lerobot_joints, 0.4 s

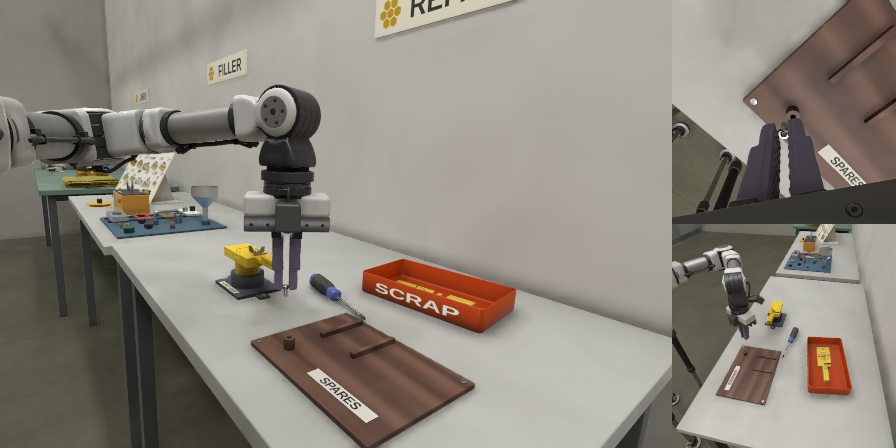R joints -54 89 83 131 86 96 -125, 595 -69 101, 0 1 -100, 75 -66 -1, 9. Torso joints 625. Base. Camera 237 -450 285, 76 62 -19, 64 -77 4
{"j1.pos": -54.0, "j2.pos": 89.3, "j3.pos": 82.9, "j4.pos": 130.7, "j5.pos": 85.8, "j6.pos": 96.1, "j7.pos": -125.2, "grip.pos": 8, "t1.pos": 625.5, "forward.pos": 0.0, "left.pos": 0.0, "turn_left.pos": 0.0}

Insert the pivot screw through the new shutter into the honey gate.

{"j1.pos": -63.2, "j2.pos": 95.7, "j3.pos": 80.3, "j4.pos": 124.4, "j5.pos": 79.9, "j6.pos": 95.4, "j7.pos": -138.2, "grip.pos": 0, "t1.pos": 623.1, "forward.pos": -0.1, "left.pos": 0.1, "turn_left.pos": 0.0}
